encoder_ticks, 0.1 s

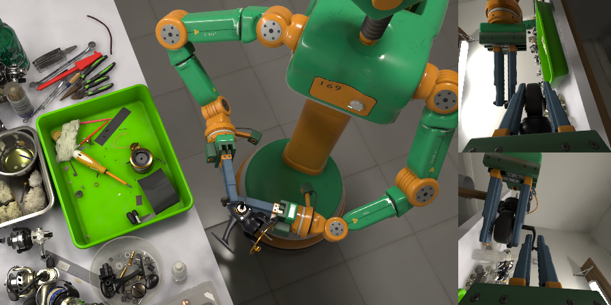R joints 38 73 -95 121 -95 -51 -131, 394 -128 161, 84 53 10, -14 3 99, 9. L joints 34 17 -58 73 -44 38 165, 382 -128 106, 14 -99 -3, 5 4 -100, 32. Torso joints 736. Camera 765 -56 1261, -39 -10 -92, -39 92 6
2480,2879,968,3430,972,1470,561,9,2430,2237,1387,2874,1543,2484,3923,32,736

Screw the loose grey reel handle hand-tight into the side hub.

2454,2917,951,3445,925,1437,585,9,2431,2238,1386,2876,1541,2482,3924,22,736
